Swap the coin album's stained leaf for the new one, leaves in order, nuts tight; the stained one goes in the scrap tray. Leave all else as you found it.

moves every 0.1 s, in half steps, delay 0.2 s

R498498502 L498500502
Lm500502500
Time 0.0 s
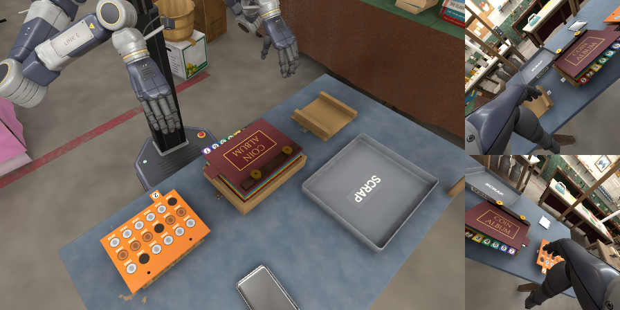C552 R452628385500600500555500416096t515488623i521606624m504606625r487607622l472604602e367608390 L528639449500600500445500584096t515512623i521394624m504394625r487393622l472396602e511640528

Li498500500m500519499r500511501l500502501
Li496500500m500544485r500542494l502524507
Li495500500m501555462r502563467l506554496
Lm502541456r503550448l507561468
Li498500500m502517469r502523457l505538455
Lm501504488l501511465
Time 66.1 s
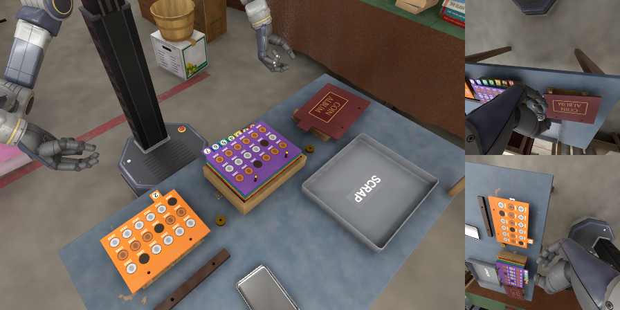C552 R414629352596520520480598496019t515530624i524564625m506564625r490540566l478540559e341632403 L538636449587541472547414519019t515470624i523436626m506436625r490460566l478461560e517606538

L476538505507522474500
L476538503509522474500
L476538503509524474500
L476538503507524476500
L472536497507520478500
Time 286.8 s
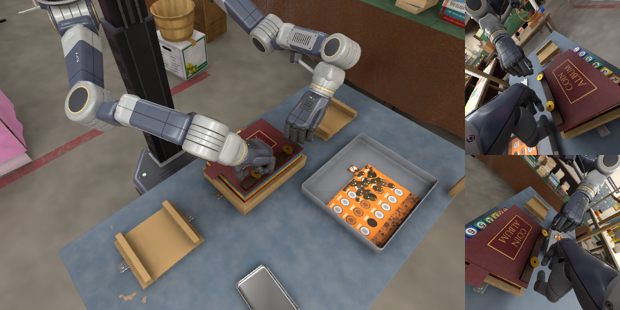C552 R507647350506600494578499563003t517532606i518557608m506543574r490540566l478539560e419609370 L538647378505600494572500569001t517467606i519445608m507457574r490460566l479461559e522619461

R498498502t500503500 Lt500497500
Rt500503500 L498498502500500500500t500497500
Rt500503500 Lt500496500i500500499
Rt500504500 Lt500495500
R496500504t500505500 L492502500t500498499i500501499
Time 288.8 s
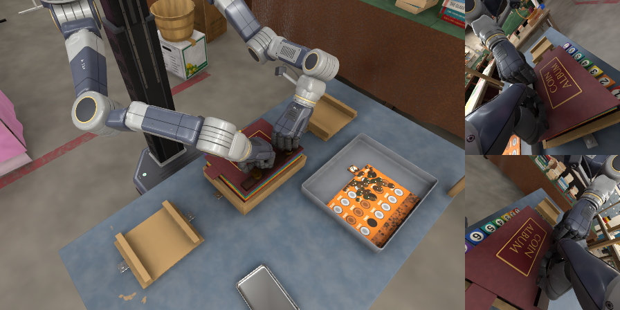C552 R506660361505600493574501568000t518540606i520550607m506543569r490541561l479540555e416618372 L528660380506600493569501573000t518459606i520450608m507456567r490459561l478460555e519633468

R573498523m500500497r500501498l500501498e571470517 L571498523m500499497l500499498
R591498570t502516489i503487490r500501498e563488523 L597500569t502484489i504515488r500499498
R574502585t501511493i502493494m500500497r500501498l500501498e535504518 L580502582t501490493i502511492m500500497r500499498l500499498
R504502540t501513492i502491493m500501497r500501498l500501498e480516497 L504502540t501494495i502506495m500499497r500499498
R435500481t501519487i504486488m500501498e439518481 L441500481t500499497i501502497r500499498l500499498
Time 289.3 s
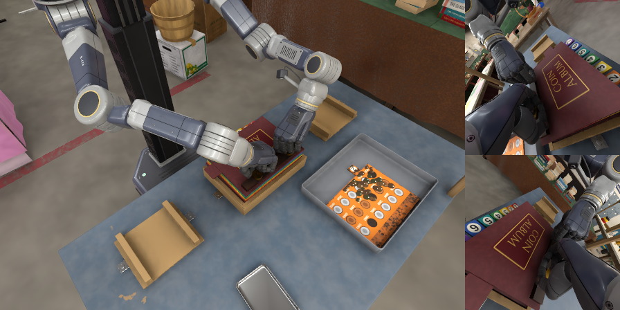C552 R512659361506600493573500568000t520540606i520549607m507544564r490542557l478542552e422614373 L533660381506600494569500572000t518458606i519450608m507455563r490458557l478458551e519629465

R413498436i504485488e443508481 L413498438t499502499i500499499
R436498425m500500501l501500500e479490489 L434496425i500499500m500501503r500500501l501501501
R508498466i504484488 L506496468t500501500i500499500m500501505r500501503l501502503
R573498525 L573498525m500501505r500501504l501502504
R593498570t501518487i503486488l500499501 L595500570t498500500i500502499m500500502r500500502l500501502
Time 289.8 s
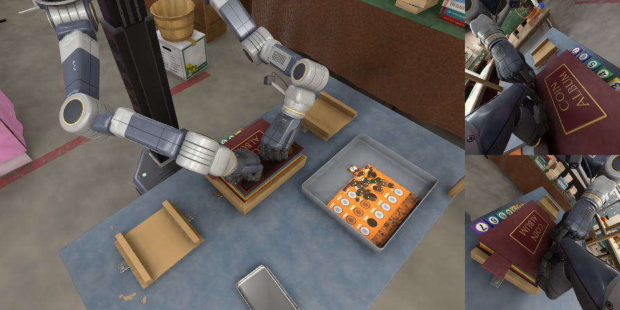C552 R501660351506600493574500567000t519541606i519550607m507545562r490543555l478543550e413616370 L522660371507600494569500572000t518460605i520448607m507455562r490457555l478458550e516630462

R578500582t500512492i502493493m500501498r500501499l500500499 L576504583t497502501i500501499m500500501l500500501
R506502540t499511493 L506504540t499495497i501509495m500501502r500500501l500500501
R435502483t500517488i503487489m500501500r499500500l501500500e437514479 L439502483t502487493i503515490m500501501
R413498436t501518487i504485488m500500501r500500501l500500501 L413498440t502484490i502516489m500500499r500500499l501500499
R436496425 L434498425t503483490m500499498
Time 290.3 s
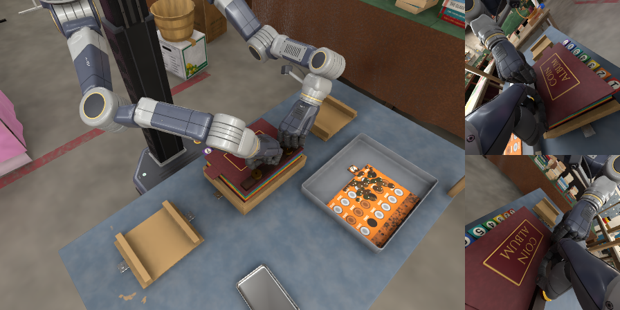C552 R511660364505600492574501568000t520541606i520550607m507546561r490544555l478542549e421616373 L533660383506600493568501573000t518459604i522449606m507456566r490458559l478459554e520632468

R508498468 L506496468m500499498r499499498l500499498
R573500525t501518488 L573498525i504515489m500499498r499499498
R593500570t500516489i503487490r499500499 L599500571t503486490i504514489m500499497r500499498l500499498
R576502583t499511492i502491493m500501498r499501498l500501498e535500516 L584504584t502491493i503510493r500499498l500499498e533518555
R502504540 L506504540t501496496i502506496m500499497r500499498
